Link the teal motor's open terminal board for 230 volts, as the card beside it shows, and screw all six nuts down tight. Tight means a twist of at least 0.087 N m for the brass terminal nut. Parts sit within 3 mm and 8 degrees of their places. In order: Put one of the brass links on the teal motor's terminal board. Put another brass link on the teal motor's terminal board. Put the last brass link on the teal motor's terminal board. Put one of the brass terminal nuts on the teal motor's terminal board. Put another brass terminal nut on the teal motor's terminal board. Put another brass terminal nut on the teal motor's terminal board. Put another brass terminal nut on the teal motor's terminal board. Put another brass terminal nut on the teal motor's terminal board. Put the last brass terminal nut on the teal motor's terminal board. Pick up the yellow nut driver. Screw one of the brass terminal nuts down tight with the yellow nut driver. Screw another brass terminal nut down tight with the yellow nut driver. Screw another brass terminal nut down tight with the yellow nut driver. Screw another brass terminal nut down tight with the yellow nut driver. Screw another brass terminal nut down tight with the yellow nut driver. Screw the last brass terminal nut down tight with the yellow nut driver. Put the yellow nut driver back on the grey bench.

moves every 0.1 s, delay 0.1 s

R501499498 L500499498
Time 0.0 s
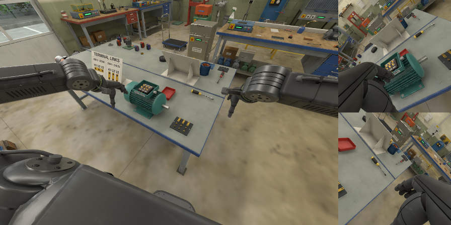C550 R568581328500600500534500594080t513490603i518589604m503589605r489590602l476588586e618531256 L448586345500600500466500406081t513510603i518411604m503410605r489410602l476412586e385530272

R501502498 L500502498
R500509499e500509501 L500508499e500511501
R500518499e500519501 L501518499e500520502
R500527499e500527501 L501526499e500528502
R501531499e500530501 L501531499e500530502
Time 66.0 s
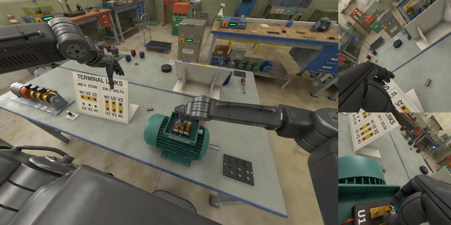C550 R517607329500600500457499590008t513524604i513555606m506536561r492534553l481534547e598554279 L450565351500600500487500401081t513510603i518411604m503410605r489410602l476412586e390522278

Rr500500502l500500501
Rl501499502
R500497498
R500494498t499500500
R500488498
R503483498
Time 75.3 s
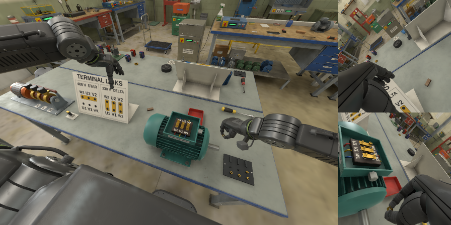C550 R560601307500600499468501595000t513530604i513548605m506537556r492535550l482534545e629550238 L450565352500600500487500401081t513510603i518411604m503410605r489410602l476412586e390522278

R441489530501496500500
R441496530501496500500
R442502529501497500500e458502555
R448509526501496501500
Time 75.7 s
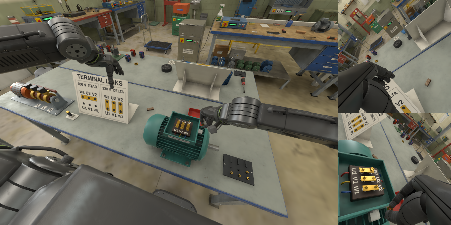C550 R540598318501600500464501593000t513530604i513548605m506537556r492535550l482534545e618548260 L450565351500600500487500401081t513510603i518411604m503410605r489410602l476412586e390522278

R456514522501496501500
R469515516501496501500
R480514510501497501500
R489511505501497501500
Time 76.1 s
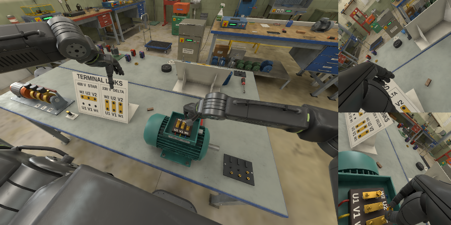C550 R526601325500600500460501592000t513530604i513548605m506537556r492535550l482534545e605550274 L450565351500600500487500401081t513510603i518411604m503410605r489410602l476412586e390522278

R494509502
R498505501501498500500
hold
hold
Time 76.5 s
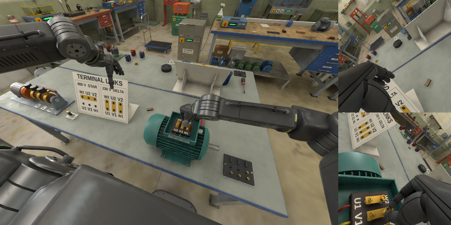C550 R523605327500600500457500590000t513530604i513548605m506537556r492535550l482534545e603553276 L450565351500600500487500401081t513510603i518411604m503410605r489410602l476412586e390522278

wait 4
R501499498
hold
hold
R501502497
R501504497
R501505497
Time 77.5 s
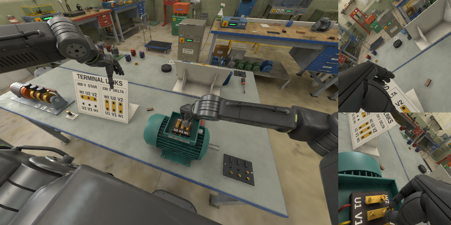C550 R523605327500600500457500590000t513530604i513548605m506537556r492535550l482534545e603553276 L450565351500600500487500401081t513510603i518411604m503410605r489410602l476412586e390522278

R501504498
R501504499
R501503499
hold
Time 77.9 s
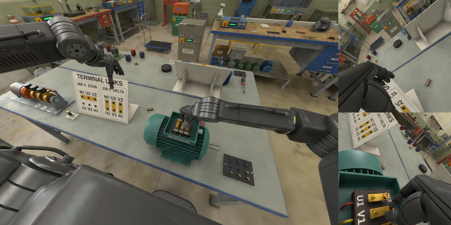C550 R523607327500600500457500590000t513530604i513548605m506537556r492535550l482534545e603554275 L450565351500600500487500401081t513510603i518411604m503410605r489410602l476412586e390522278

R500501498t500505499
hold
hold
R501499498
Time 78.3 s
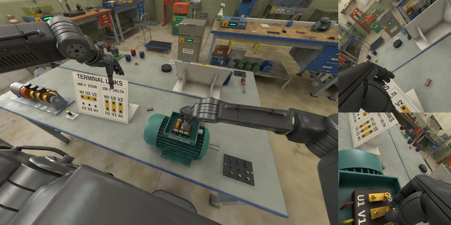C550 R523607327500600500457500590000t513530604i513549606m506537556r492535550l482534545e603554275 L450565351500600500487500401081t513510603i518411604m503410605r489410602l476412586e390522278

Rt500504499i501495498
Rt500501500i500498500
Rt500499500i500501500
Rt500498500i500501500
Rt500498500i500502500
Rt500497500i500502500
Rt500496500i499504500
Rm500500501r500500501l500500501
Rm500500502r500499502l501499502
Ri500500499r500499504l501499503
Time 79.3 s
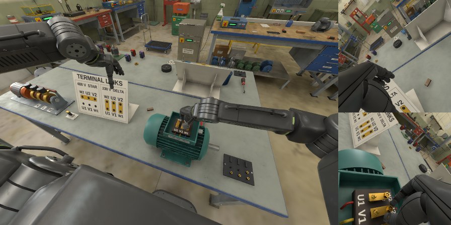C550 R523607326500600500457500590008t512525605i513554606m506537556r492535550l482534545e603554275 L450565351500600500487500401081t513510603i518411604m503410605r489410602l476412586e390522278

Rm500500502r500499504l500499503
Rl500499502
Rm500500502
R501497499r500500501l500500501
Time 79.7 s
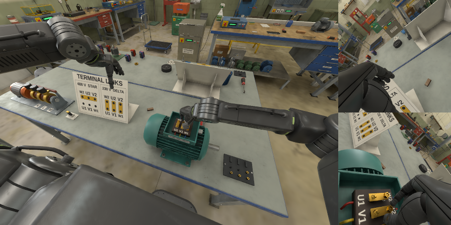C550 R523607326500600500457500590008t512525605i513554605m506537559r492534555l482533549e603554275 L450565351500600500487500401081t513510603i518411604m503410605r489410602l476412586e390522278

R501494499m500500502
R501488499l500500501
R502483497
R512482492500501500500m499500501e509488493
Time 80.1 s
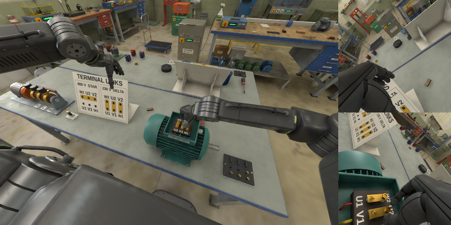C550 R523605327500600501457499590008t512525605i513554605m506537561r492534555l482533550e603554275 L450565351500600500487500401081t513510603i518411604m503410605r489410602l476412586e390522278

R525484486500502500500e521487483
R541487479500503500500e534487470
R552490473500503500500m500500501
R559493469499503500500
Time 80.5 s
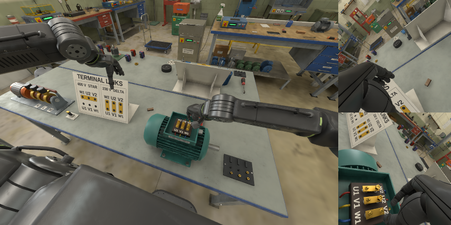C550 R532600322500600501459499591008t512525605i513554605m505537561r492534555l482532550e609549270 L450565351500600500487500401081t513510603i518411604m503410605r489410602l476412586e390522278

R561497468499503500500m500499501
R562502468499504500500
R561506468
R561510468499504499500e527500433
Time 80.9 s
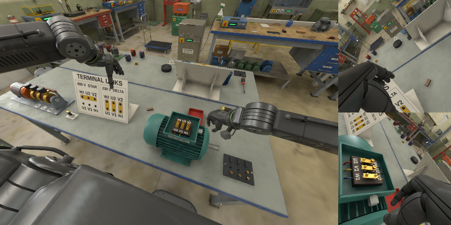C550 R552599312499600501463499593008t512525605i513554605m505536562r492534555l482532550e623548251 L450565351500600500487500401081t513510603i518411604m503410605r489410602l476412586e389522278

R560514469499504499500
R560518469500504500500
R558522470500503500500
R557526470500503500500
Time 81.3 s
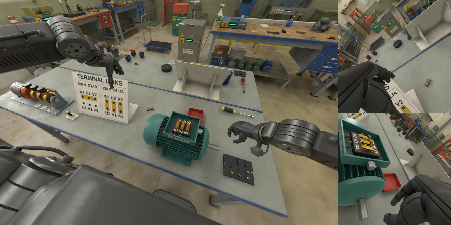C550 R573604302499600501467499594008t512525605i513554605m505536562r492534555l482532550e631549228 L450565352500600500487500401081t513510603i518411604m503410605r489410602l476412586e389522278

R554530472499504499500
R552535473499504499500
R549540475499504499500
R545545476500504500500
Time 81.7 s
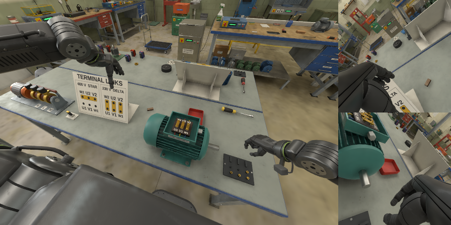C550 R589613294500600501470499595008t512525605i513554605m505536562r492534555l482532550e632551208 L450565352500600500487500401081t513510603i518411604m503410605r489410602l476412586e389522278

R540550478500504500500
R534554481500504500500
R529557485500503499500
R521558489500503499500
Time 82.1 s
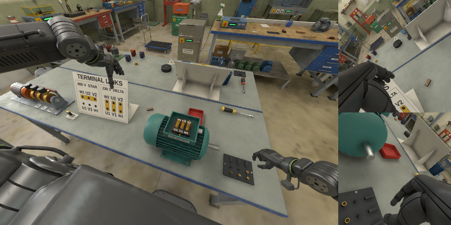C550 R605632286499600500475500597008t512525605i513554605m505536562r492534555l482532550e631553200 L450565352500600500487500401081t513510603i518411604m503410605r489410602l476412586e389522279

R514555492500503499500
R508544494500504500500
R503532496500504500500
R501520498
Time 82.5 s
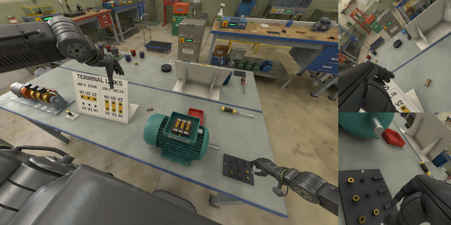C550 R610650283499600500479500598008t512525605i513554605m505536562r492534555l482532550e631558205 L450565352500600500487500401081t513510603i518411604m503410605r489410602l476412586e389522278

R500513499501503499500
hold
hold
R500500500500500500500
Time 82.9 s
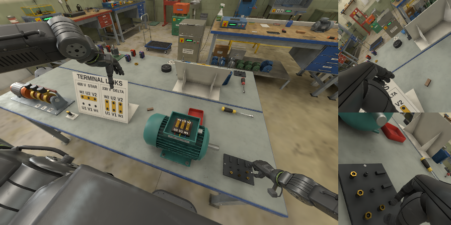C550 R610655283500600501482499598008t512525605i513554605m505536562r492534555l482532550e631561207 L450565352500600500487500401081t513510603i518411604m503410605r489410602l476412586e389522278

hold
hold
hold
R496501500
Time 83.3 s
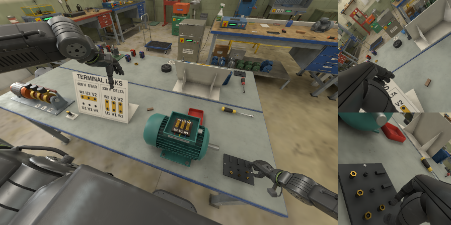C550 R610655283500600500482500598008t512525605i513554605m505536562r492534555l482532550e631561207 L450565352500600500487500401081t513510603i518411604m503410605r489410602l476412586e389522278

R493504500
R492508500
R494510499e499506507
R497510499500501500500
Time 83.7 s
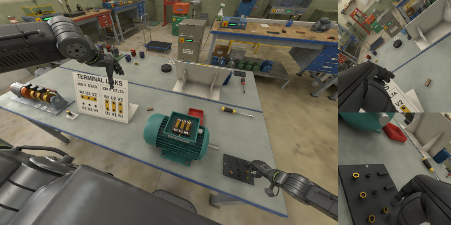C550 R608656283500600500482500598008t512525605i513554605m505536562r492534555l482532550e631562208 L450565352500600500487500401081t513510603i518411604m503410605r489410602l476412586e389522278

R498507499
R499504499
hold
hold
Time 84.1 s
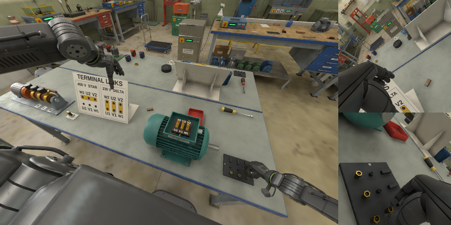C550 R607660283500600500482500598008t512525605i513554605m505536562r492534555l482532550e630564209 L450565352500600500487500401081t513510603i518411604m503410605r489410602l476412586e389522278

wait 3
R499500500
hold
hold
R499499500
hold
hold
Rt500506500i500497501
hold
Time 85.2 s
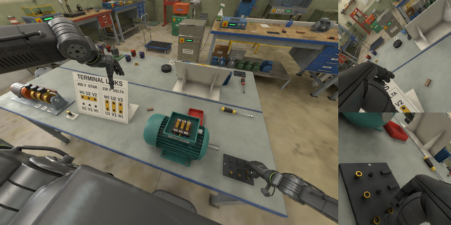C550 R607660283500600500482500598008t512525605i513554605m505536562r492534555l482532550e630565209 L450565352500600500487500401081t513510603i518411604m503410605r489410602l476412586e389522278

Ri500495500
Rt500504500i501493500
Rt500500499i501493500
Rt500502499i500496499
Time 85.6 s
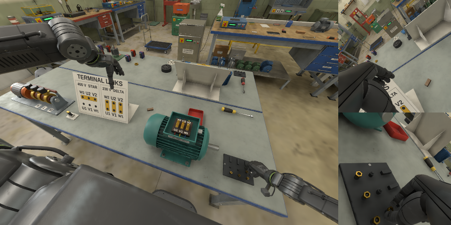C550 R607660283500600500482500598001t512529605i513549606m505536562r492534555l482532550e630565210 L450565352500600500487500401081t513510603i518411604m503410605r489410602l476412586e389522278

Rt501507498i501494497m500500499r500500499l500500499
Rt501509498i501494497m500500497r500500497l501500498
Rt501512497i501493497
Rt501510498m500500497l501500498
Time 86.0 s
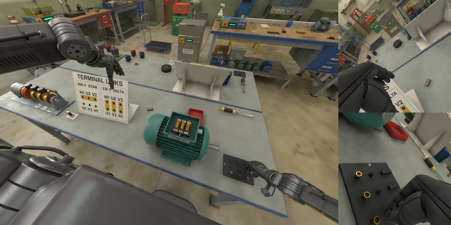C550 R607660283500600500482500598000t512530605i513548606m505536561r492534554l482532549e630565209 L450565352500600500487500401081t513510603i518411604m503410605r489410602l476412586e389522278

Rm500500497r500500498l500500498
Ri501491497r500500498
hold
Rm500501498r500501498l500501499
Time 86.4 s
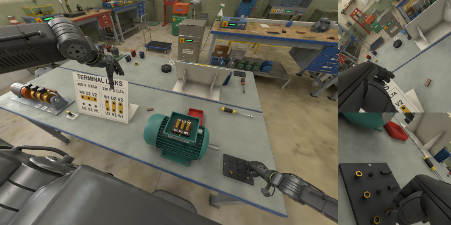C550 R607660283500600500482500598000t512530605i513548606m505536558r492534551l482533546e630565209 L450565352500600500487500401081t513510603i518411604m503410605r489410602l476412586e389522278

R500498499
R500496499
R500491499
R499484499
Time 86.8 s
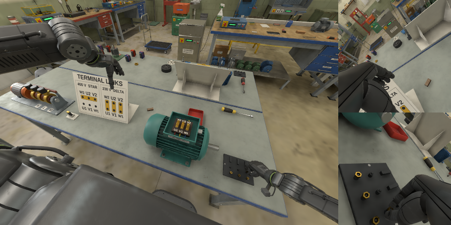C550 R607659283500600500483500598000t512530605i513548606m505538556r492535550l482534546e630564209 L450565352500600500487500401081t513510603i518411604m503410605r489410602l476412586e389522278

R499483499
hold
hold
R500499499
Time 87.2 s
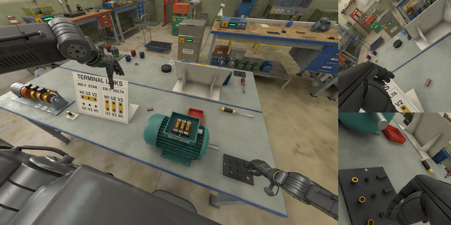C550 R607654283500600500482500598000t512530605i513548606m505538556r492535550l482534546e631562208 L450565352500600500487500401081t513510603i518411604m503410605r489410602l476412586e389522278

hold
hold
R500492499500499500500
R499483499500498500500
R497468501500497500500
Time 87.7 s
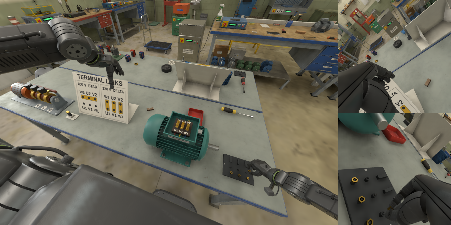C550 R607654283500600500482500598000t512530605i513548606m505538556r492535550l482534546e631561207 L450565352500600500487500401081t513510603i518411604m503410605r489410602l476412586e389522278

R493457503500497500500
R487446506500497500500
R480441508500496500500
R473439512500496500500
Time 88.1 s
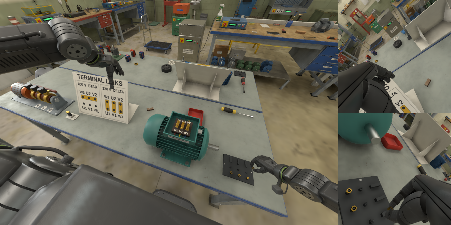C550 R605641284500600500479500598000t512530605i513548606m505538556r492535550l482534546e631556203 L450565352500600500487500401081t513510603i518411604m503410605r489410602l476412586e389522278

R467442515500496500500
R462446519500496500500
R457451522500496501500
R453456524500496501500e504496540
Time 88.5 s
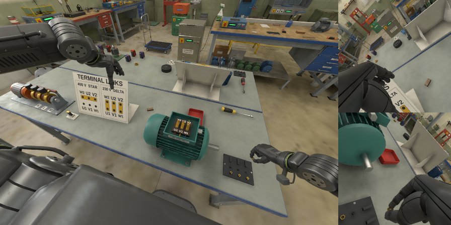C550 R597623289501600500475500597000t512530605i513548606m505538556r492535550l482534546e631553203 L450565352500600500487500401081t513510603i518411604m503410605r489410602l476412586e390522279

R449460525500496501500
R447465526500496500500
R445470528500497500500
R442475529500496500500
